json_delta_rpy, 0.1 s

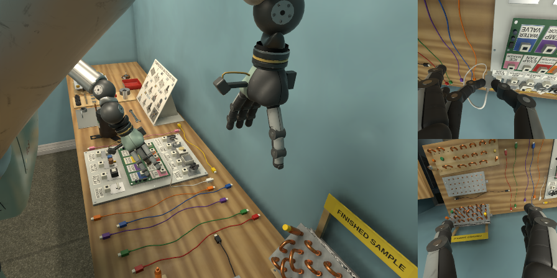R 539 -147 522, 0 0 -100, 0 100 0, 126, tips 0 -75 145, 23 74 147, 0 74 147, -23 74 147. L 402 346 160, 44 -8 -89, -1 100 -10, 8, tips 0 16 144, 23 -80 144, 0 -10 146, -23 -80 144. Base. Camera 262 -538 807, 34 78 -53, 92 -38 5

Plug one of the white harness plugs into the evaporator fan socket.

{"left": {"position": {"x": 22.3, "y": 6.2, "z": -0.9}, "rotation": {"roll": 0.1, "pitch": -5.6, "yaw": 0.1}, "grip": 0.00, "thumb": {"thumb_x": 0.0, "thumb_y": -1.3, "thumb_z": -2.1}, "index": {"index_x": 0.0, "index_y": 1.9, "index_z": 1.1}, "middle": {"middle_x": 0.0, "middle_y": 0.9, "middle_z": -4.0}, "ring": {"ring_x": 0.0, "ring_y": 1.9, "ring_z": 1.2}}}
